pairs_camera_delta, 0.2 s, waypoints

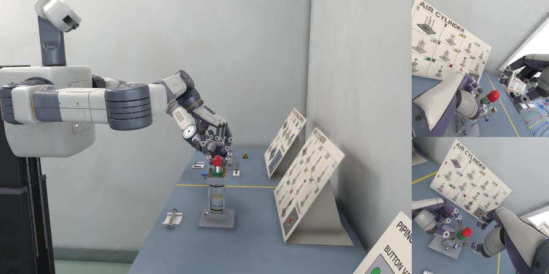R 27 35 1160, 1 98 20, 99 2 -13, 40, tips 15 19 125, 24 74 125, 6 74 125, -10 40 66, -22 39 60. L 41 81 1225, -10 49 -87, -99 -1 10, 16, tips 15 -25 124, 15 -68 125, 6 -43 74, -10 -40 66, -22 -39 60. Base. Camera 517, -1 -98 -20

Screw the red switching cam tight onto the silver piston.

R: position x=-9 y=-23 z=-22 rotation rx=+0.1 ry=+6.9 rz=+1.4 grip=+1 thumb thumb_x=+0 thumb_y=+0 thumb_z=+0 index index_x=+0 index_y=+0 index_z=+0 middle middle_x=+0 middle_y=+0 middle_z=+0 ring ring_x=+0 ring_y=-1 ring_z=-1 little little_x=+0 little_y=+0 little_z=+0 | L: position x=+1 y=-14 z=+24 rotation rx=-0.2 ry=+0.6 rz=-0.2 thumb thumb_x=+0 thumb_y=+0 thumb_z=+0 index index_x=-1 index_y=+0 index_z=+0 middle middle_x=+0 middle_y=-1 middle_z=+0 ring ring_x=+0 ring_y=+0 ring_z=+0 little little_x=+0 little_y=+0 little_z=+0 | base forward=+0 left=+0 turn_left=+0.0
